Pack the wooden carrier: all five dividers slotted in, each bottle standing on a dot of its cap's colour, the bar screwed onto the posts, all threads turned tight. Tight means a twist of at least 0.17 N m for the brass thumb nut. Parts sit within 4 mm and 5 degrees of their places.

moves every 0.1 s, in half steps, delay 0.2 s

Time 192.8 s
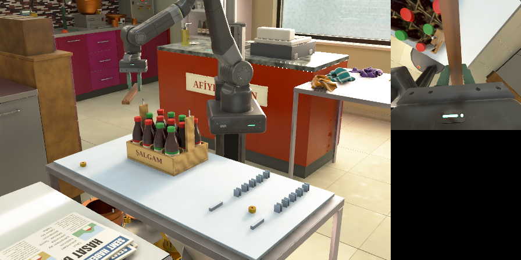C520 R433611694500600500400500501029e508504719

R537490455500464500500
R536494457498464499500
R536494457498464499500
R536494457500464500500
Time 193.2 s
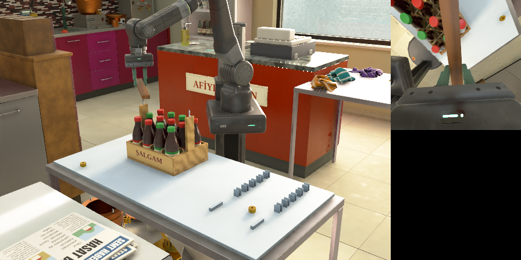C520 R440606685500600500404500473029e514502718

R536496457500464500500
R536498457498464499500
R535502459497464500500
R534516460499466502500
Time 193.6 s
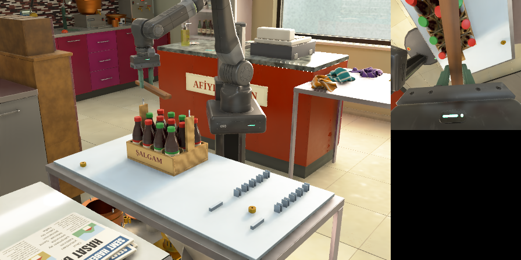C520 R448605675500600500415500448029e518502716

R530532465500472500500
R519542477498482499500
R510538490498490499500
R504522498
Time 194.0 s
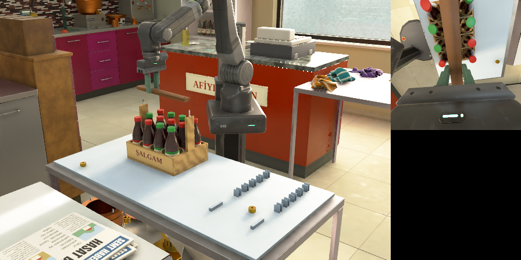C520 R455609666500600500431500428029e519502713

hold
R503498502
hold
hold
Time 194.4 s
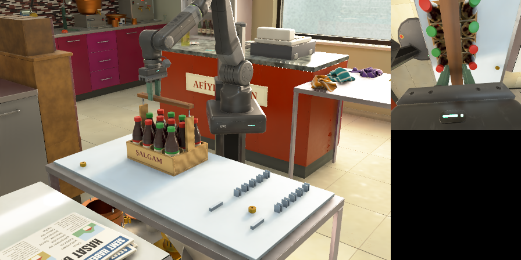C520 R456614664500600499434500425029e517503710

hold
R503502502
R505504504502500501500
R503504502
R503504500
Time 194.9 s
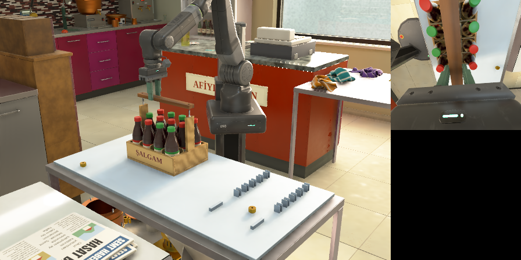C520 R456615665500600499434500425029e518503710

hold
hold
hold
hold
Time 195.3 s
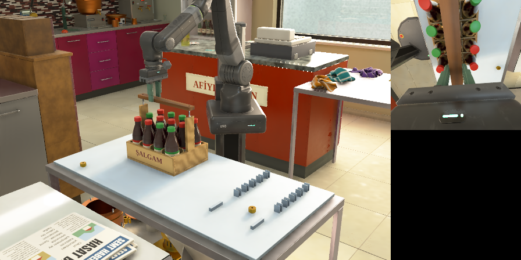C520 R456616665500600500434500425029e517504710

R503498502498500499500
hold
R503502502
R502508501
R502526501
R502540501
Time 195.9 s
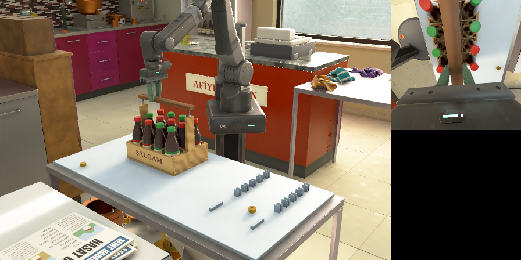C520 R456616665500600500434500425029e517504710

R502530501
R502512501
R503502502
hold
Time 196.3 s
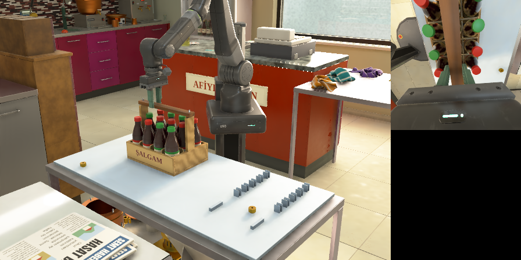C520 R456623665500600500434500425029e515505707

hold
hold
R502498501500500500514
hold
hold
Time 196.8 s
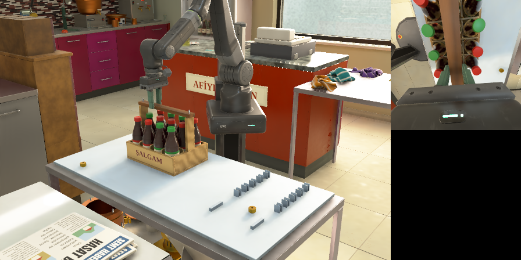C520 R456623665500600500434500425029e514505707

hold
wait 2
R502482501
R503460500
R508440496
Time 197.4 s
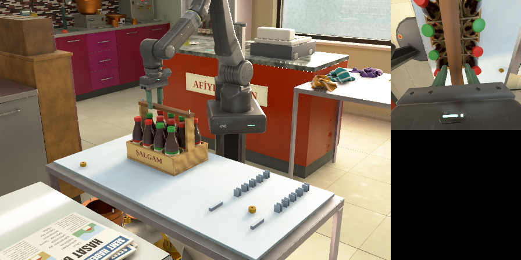C520 R456623665500600500434500425043e514505707

R513430489
R523438472500502500500
R536460454500502500493
R550484435500502500500
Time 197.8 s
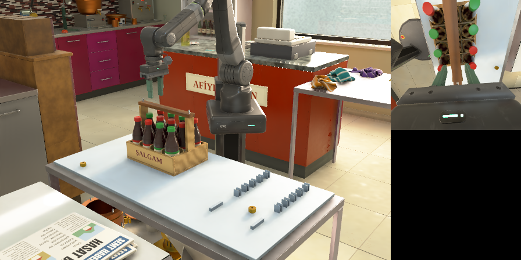C520 R458610663500600500434500425043e519503711

R561500423500504500500
R564508418
R565508417500502500500
R564508415498504499500
